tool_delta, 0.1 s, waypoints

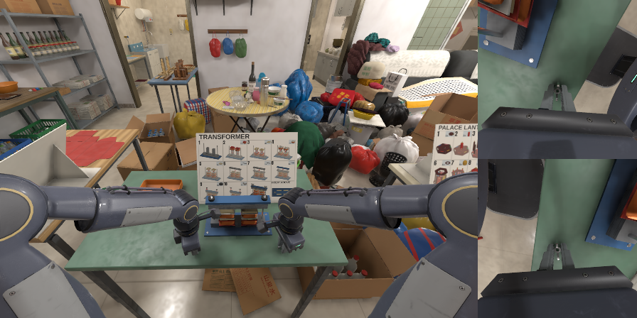R 149 609 322, 0 100 0, -32 0 95, 14. L -150 610 315, 0 100 0, 31 0 -95, 14. Base. Camera 627, 0 60 80, 100 0 0

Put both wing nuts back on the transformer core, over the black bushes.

R503509425500500500486 L500500439500500501486 B500500500
